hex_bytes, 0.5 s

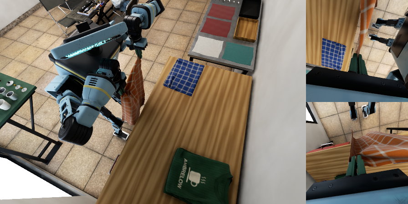R -212 716 485, 5 100 -3, 38 0 93, 5. L -116 666 720, 5 100 -3, -92 6 38, 2. Base. Camera 1852, -5 86 51, 100 5 0

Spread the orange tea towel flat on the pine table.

8098228D8800800800F687DB8038E9800800800FE0800800800
